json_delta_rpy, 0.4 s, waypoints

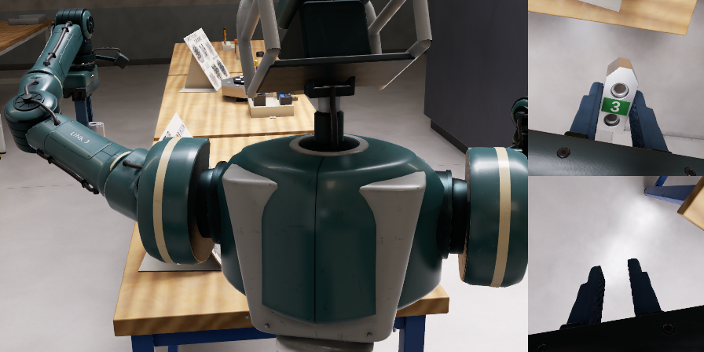R 400 -314 196, 0 -1 -100, 50 87 -1, 25. L 447 552 341, 1 0 -100, -98 -21 -1, 28. Base. Camera -823 -100 692, 93 20 -32, 21 -98 -2

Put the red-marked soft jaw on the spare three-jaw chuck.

{"right": {"position": {"x": 0.2, "y": 0.1, "z": -0.1}, "rotation": {"roll": 0.0, "pitch": 0.1, "yaw": 0.0}}, "left": {"position": {"x": 0.1, "y": 0.4, "z": 0.1}, "rotation": {"roll": 0.0, "pitch": 0.1, "yaw": 0.0}, "grip": 0.00}, "base": {"forward": 32.0, "left": -59.7, "turn_left": 4.6}}
